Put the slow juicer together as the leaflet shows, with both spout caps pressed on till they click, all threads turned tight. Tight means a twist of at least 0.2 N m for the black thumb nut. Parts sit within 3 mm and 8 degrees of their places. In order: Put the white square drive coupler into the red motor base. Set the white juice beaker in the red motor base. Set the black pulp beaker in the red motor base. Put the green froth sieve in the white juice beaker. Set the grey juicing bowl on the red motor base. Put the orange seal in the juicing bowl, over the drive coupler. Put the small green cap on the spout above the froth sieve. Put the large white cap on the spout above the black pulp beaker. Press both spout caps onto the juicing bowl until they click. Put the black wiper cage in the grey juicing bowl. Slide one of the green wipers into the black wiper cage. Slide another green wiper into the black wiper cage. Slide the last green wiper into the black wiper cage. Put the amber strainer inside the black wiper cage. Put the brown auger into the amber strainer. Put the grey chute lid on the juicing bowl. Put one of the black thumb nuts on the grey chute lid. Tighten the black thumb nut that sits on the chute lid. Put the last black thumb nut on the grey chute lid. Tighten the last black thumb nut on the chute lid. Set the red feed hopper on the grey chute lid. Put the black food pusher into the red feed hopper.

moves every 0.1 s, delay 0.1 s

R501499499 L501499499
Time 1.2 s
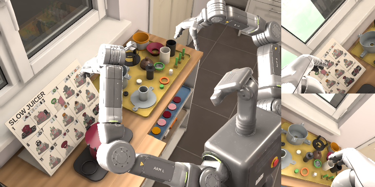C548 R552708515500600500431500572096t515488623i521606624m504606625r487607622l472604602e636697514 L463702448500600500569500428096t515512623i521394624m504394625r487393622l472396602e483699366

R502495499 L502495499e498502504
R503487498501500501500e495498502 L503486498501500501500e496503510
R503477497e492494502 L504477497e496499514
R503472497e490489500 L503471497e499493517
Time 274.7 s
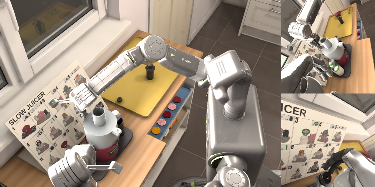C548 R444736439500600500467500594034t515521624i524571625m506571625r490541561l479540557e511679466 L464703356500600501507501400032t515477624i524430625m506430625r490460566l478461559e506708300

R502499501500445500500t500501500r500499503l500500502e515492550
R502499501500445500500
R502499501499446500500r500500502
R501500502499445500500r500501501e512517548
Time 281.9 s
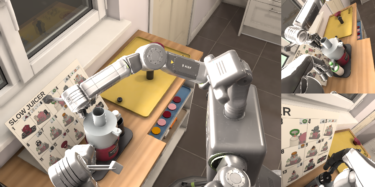C548 R444736440501600500493500600033t515523624i524571626m506571625r490542558l478540553e510680460 L464703356500600501507501400032t515477624i524430625m506430625r490460566l478461559e506708300

R502498500499442501500r500499505l500500502
R502498501499441500500e517493556
R502499501500442500500r500500502
R502499501500442500500l500500502
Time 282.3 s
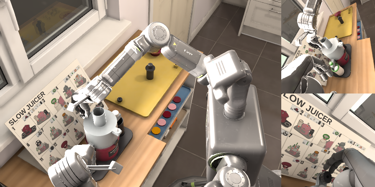C548 R444736439500600500423500564033t515522624i524571626m506571625r490540565l478540557e516676483 L464703356500600501507501400032t515477624i524430625m506430625r490460566l478461559e506708300

R501500501500443500500e512519548
R501500502499446500500
R501500502499449500500
R501501502499452499500l501499501
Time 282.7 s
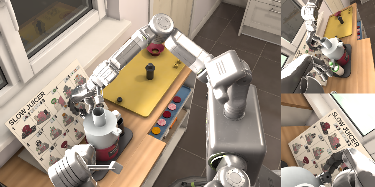C548 R444736439500600501401500489033t515522624i524571626m506571625r490540566l478540559e521682502 L464703356500600501507501400032t515477624i524430625m506430625r490460566l478461559e506709300

R500501501500452499500e491542513 Le499500501
R500501501500452499500
R500501502499450499500
R501500501499449500500
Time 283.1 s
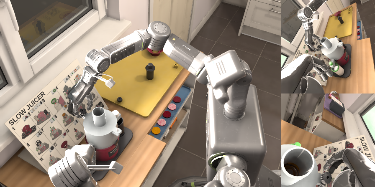C548 R444736439500600501429501429033t515522624i524571626m506571625r490540566l479539560e518697508 L464703356500600501507501400032t515477624i524430625m506430625r490460566l478461559e506709300

R501500501500449500500
R501500500500451500500
R501499500500453500500
R502499500500467500500
